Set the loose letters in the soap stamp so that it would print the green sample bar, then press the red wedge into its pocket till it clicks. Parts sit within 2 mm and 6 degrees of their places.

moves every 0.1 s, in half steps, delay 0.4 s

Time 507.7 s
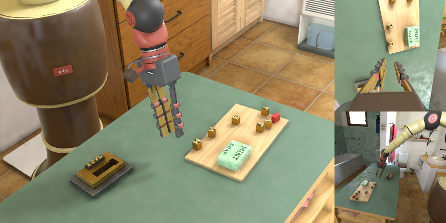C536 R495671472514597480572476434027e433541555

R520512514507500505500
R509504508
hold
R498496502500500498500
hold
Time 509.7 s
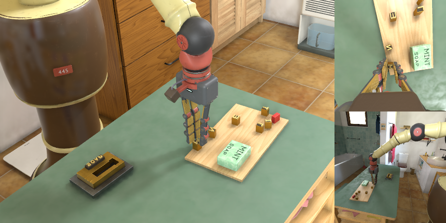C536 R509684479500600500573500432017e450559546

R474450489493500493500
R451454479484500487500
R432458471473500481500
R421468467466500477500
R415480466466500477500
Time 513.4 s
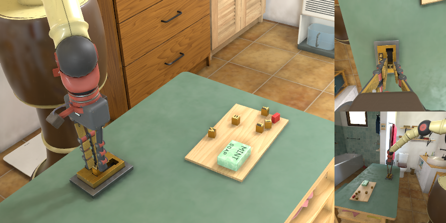C536 R449680454500600500574500433017e419549535

R496504499
R498502500
R498504502
Re500530498
hold
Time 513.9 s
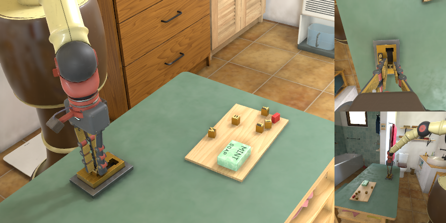C536 R448682454500600500574500433017e419551534

hold
hold
R498504502500500500515
R498504502500500500503
hold
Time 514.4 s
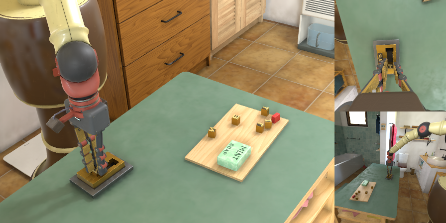C536 R448682454500600500574500433017e419552534

hold
hold
hold
hold
R495484503
R500470502500500500506
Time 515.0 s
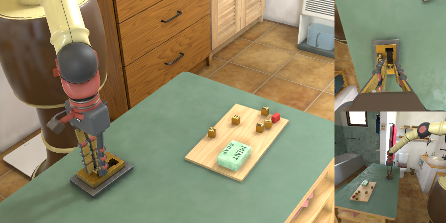C536 R448683454500600500574501433020e419553534

R511456504496500497500
R528452511491498496500
R555456522479498490500
R578462529468496486500
R591472535461496481500
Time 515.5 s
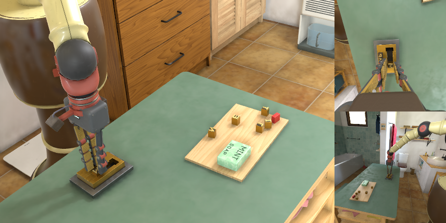C536 R449679454500600500574499433020e418549536

R595480536460496476500
R601490537468496478500
R609492539477496480500
R618496542488494486500
R624494545496494487500
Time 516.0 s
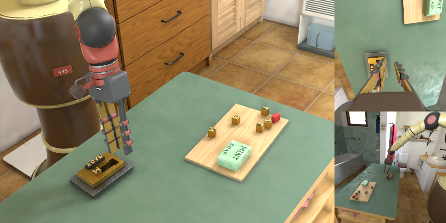C536 R468671461513596474574473439026e422538551

R625496550500492490500
R623494549500492490500
R621494549501492492500
R617496546505494493500
R604500542514494503500
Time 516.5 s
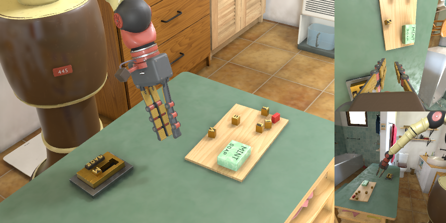C536 R495670470525590465572458445026e429538558

R589504537522496514500
R577504533527496521500
R569506531528496524500
R566514529526496525500
R564520528524498525500
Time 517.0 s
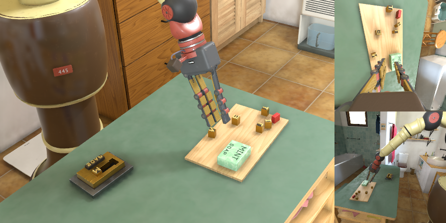C536 R526670482526593473576463446026e446545560

R556524527520498522500
R549522523517498517500
R533516518510498510500
R522510514505498505500
R509502508
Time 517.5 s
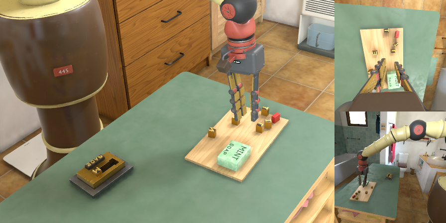C536 R543675489505600495582493443026e465562554

Re507552497
Re503544496
Re503542496
Re505538497
R496496501
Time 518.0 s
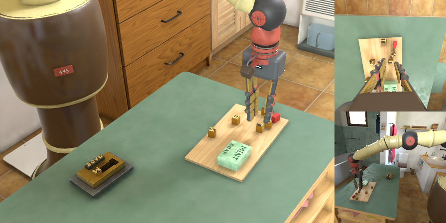C536 R549679492500600500583500444026e470572552

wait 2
R494494501
hold
R493494503
Re505534497
hold
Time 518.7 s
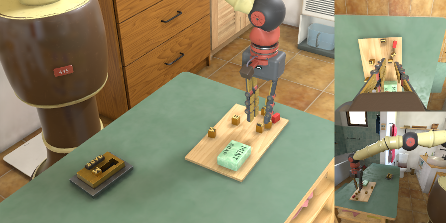C536 R549679491500600500583500444026e470573553

hold
R498506500
R500518500500498500500
R500526500
R500522502500500500487
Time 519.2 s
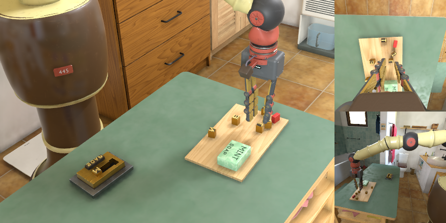C536 R549678491500600500583500444026e470573553

R498514502
R496506501
hold
hold
hold
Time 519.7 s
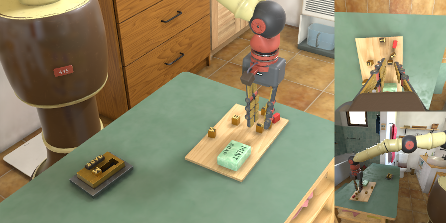C536 R549684491499600500583501444026e471578552

R497484504
R495474503
R492474500
R484484499
R476494498
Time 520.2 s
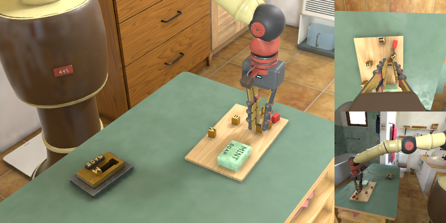C536 R549685491500600500583500444017e471579552

R472494497
R476494498
R484496501
R491504502
R495514503
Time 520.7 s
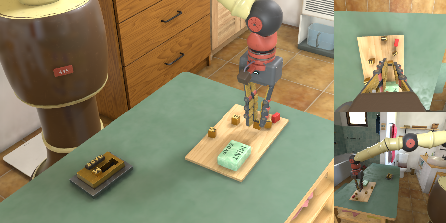C536 R546682490500600500583500444017e468574552

R496516501
R498510502
R498502502
hold
hold
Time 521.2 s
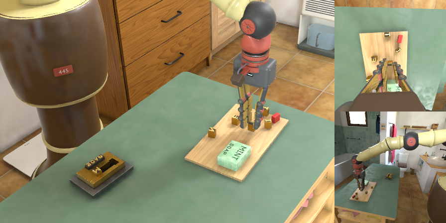C536 R544683490500600500583501444017e468573552

R495500503500500500514
R495500503500500500507
hold
hold
hold
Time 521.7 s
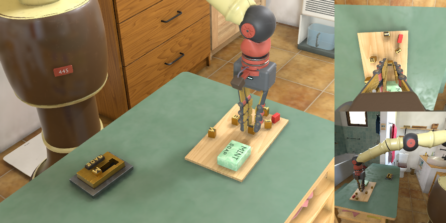C536 R544685490500600500583500444017e468575552

hold
hold
hold
hold
hold
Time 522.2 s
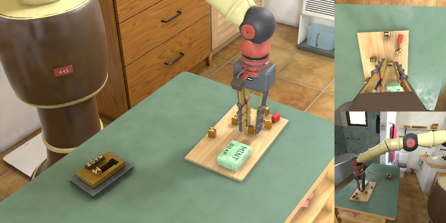C536 R544685490500600500583500444024e468575552

R500494502
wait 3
R496482501
R498468502500496500506
R509456504500482498500
R522456510500466500500
R542470516500444500500
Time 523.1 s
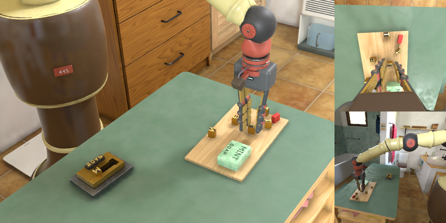C536 R544685490500600500583500444024e468575552

R553486520500428500500
R543502518502438500500
R526504513500458498500
R509502506500480498500
hold
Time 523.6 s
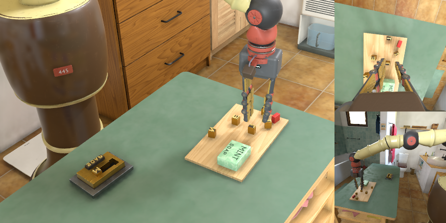C536 R550677492500600500595500470030e472575553

Re502536498
hold
hold
hold
R493506503
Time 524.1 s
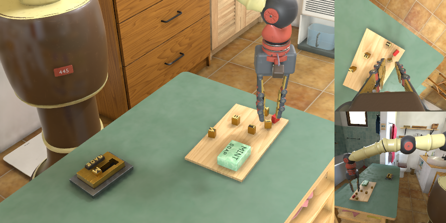C536 R556679494499600500600501496030e474578554

R491516502
R491524502
R496520501498500500483
R498514502
R497508504
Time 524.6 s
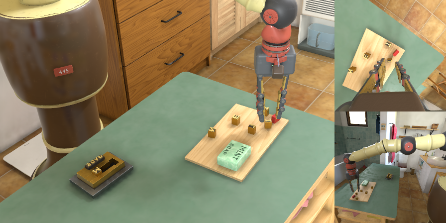C536 R556680494500600500600500496030e474579554

hold
hold
hold
hold
hold
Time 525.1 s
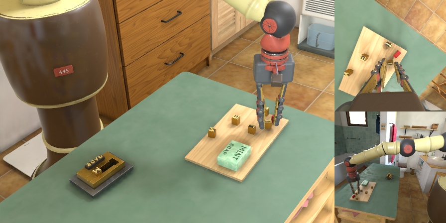C536 R556685494499600500600501496021e474582554

R495486503
R495474503
R496458501
R494450501500502498500
R486446497499512496500
R473452493497524493500
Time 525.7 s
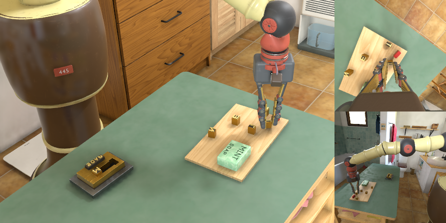C536 R555683494500600500600500496017e474581554

R458460486494540487500
R446468482489554482500
R439476480486562475500
R433480479487568469500
R429486477488572465500
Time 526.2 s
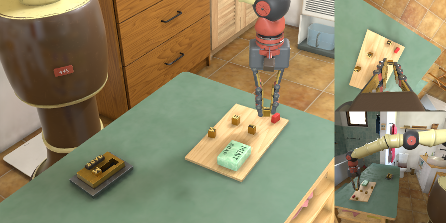C536 R551673492505600497598495480017e468567555

R426488474491574462500
R420490473497578463500
R410492469507586465500
R405492466518594471500
R397496464525600474500
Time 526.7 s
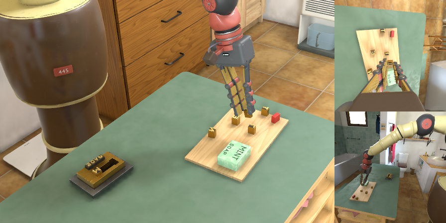C536 R535669486525594478565467432017e451548561

R395496464529602477500
R391498463529602477500
R393496464527604477500
R392498466527604477500
R393496464525604476500
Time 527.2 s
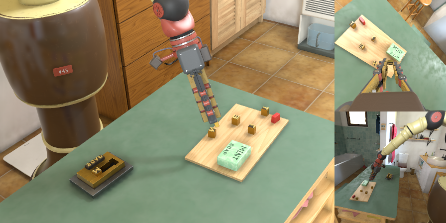C536 R511668478528591469486472405017e437541561

R393496464523606474500
R395496464524606478500
R394500466529604485500
R398504467536600492500
R402510468542600502500
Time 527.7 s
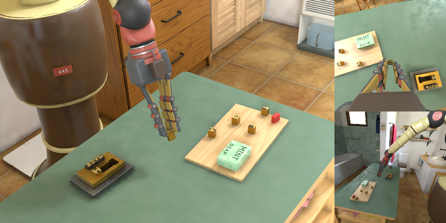C536 R485669468521593469413503451017e427537557

R410516471544594506500
R419518475537582509500
R436518484525564509500
R457514490513542506500
R476508496506524503500
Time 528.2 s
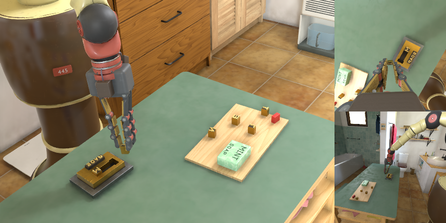C536 R462670461507599485405511530017e421538549

R490502500
hold
hold
hold
hold
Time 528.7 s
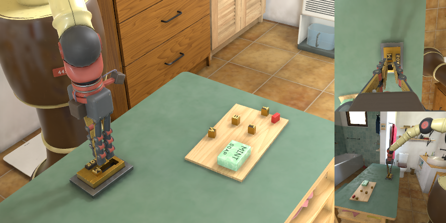C536 R450675457500600500426499567017e419546538

hold
R498504502
R498510500
R498514500
R498510500
R498510502
R498508502
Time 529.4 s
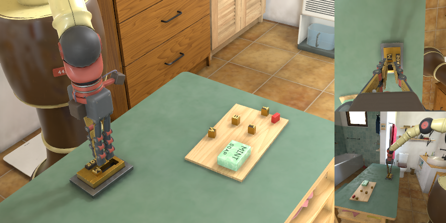C536 R451675457500600500426500567017e419546537

R498508502
R498508502
R498508502
R496508499
R496506499
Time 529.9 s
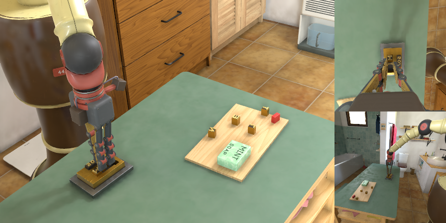C536 R451679456500600500426500567017e420549536

R494504499
R496502501
hold
hold
R496500501500500500515
